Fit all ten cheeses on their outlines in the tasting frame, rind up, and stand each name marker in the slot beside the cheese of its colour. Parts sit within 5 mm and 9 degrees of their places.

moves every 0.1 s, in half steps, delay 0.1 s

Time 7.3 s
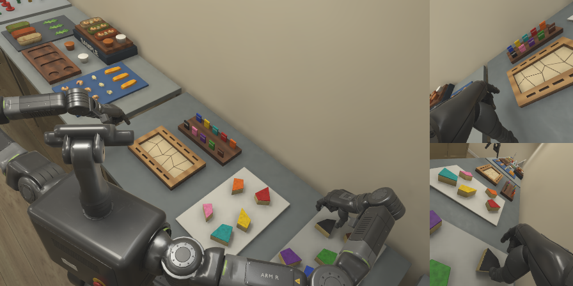C547 R613727383499600500438499578040t515509625i515584626m506544575r490540567l479539560e579684311 L424720465500600500439500421072t515512623i515394624m506457574r490460566l479461560e333671423

hold
hold
R498498500
hold
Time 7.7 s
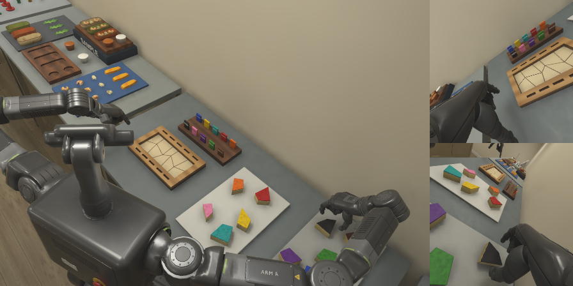C547 R615728382500600500436500577040t515509625i515584626m506544575r490540567l479539560e579684313 L424720465500600500439500421072t515512623i515394624m506457574r490460566l479461560e333671423

hold
hold
R498496502
L498498502
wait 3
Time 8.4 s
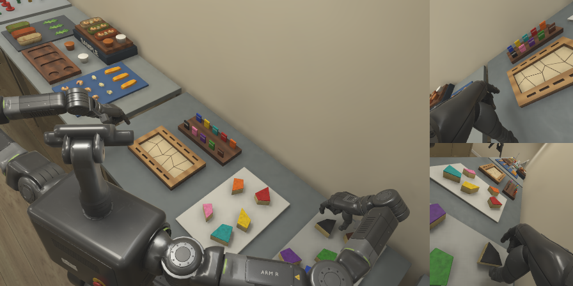C547 R615728382500600500436500577040t515509625i515584626m506544575r490540567l479539560e579684313 L424719466500600500439500421072t515512623i515394624m506457574r490460566l479461560e333671423

R500514502500498500500t500504500i500496500
R499528504
R499536504t500504500i500496500
R499532504t500504500i500496500m500500499r500500499
R498526500t501516498i501484498m500500497r500500497l500500498
